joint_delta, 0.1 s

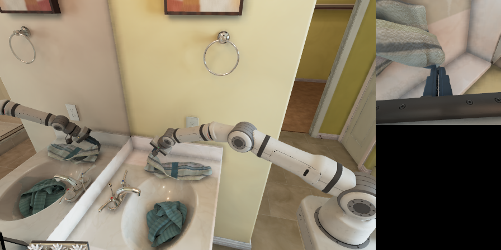R joints 20 73 42 -17 24 -88, 888 -326 961, 57 -33 -75, 79 -4 62, 2. Torso joints 604. Camera 499 548 1694, 18 -84 -51, -98 -21 0

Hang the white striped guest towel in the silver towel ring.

R496549436391512623501
